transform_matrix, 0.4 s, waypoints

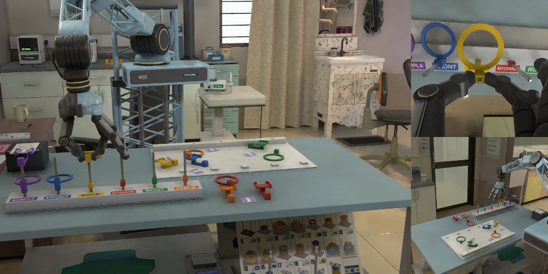R 843 -311 144, -4 6 -100, 10 99 5, 9, tips 0 -17 174, 30 96 176, 0 15 177, -30 100 175. Base. Camera 2092 -330 524, -93 26 -27, 27 96 -1
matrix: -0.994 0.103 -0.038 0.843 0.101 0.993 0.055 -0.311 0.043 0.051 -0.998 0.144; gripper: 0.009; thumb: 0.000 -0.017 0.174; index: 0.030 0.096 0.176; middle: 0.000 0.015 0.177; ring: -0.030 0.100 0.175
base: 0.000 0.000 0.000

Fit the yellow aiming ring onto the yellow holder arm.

matrix: -0.994 0.105 -0.032 0.843 0.103 0.993 0.056 -0.311 0.038 0.053 -0.998 0.099; gripper: 0.000; thumb: 0.000 0.002 0.166; index: 0.030 0.095 0.176; middle: 0.000 -0.017 0.160
base: 0.000 0.000 0.001
